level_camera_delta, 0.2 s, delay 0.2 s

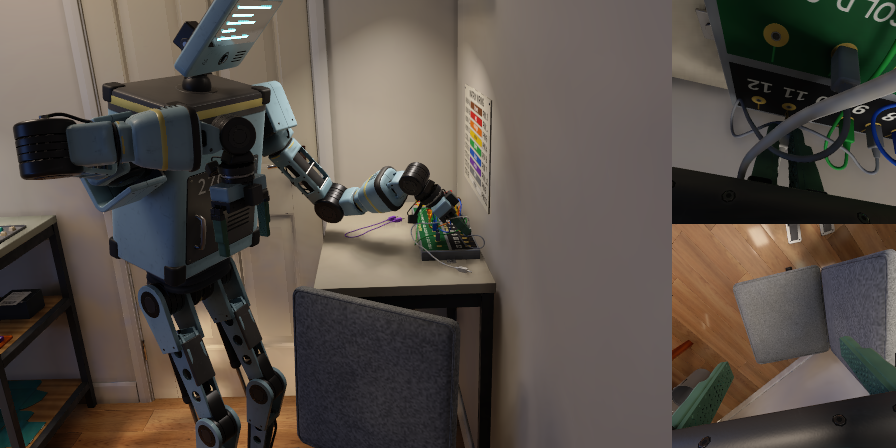R -201 390 1096, 0 100 0, 53 0 85, 110. L 330 572 1587, 67 74 -3, 5 0 100, 11. Base. Camera 637, -2 32 95, 100 6 0

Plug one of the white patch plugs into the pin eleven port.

R500500500 L494501501500500500489 B500500500
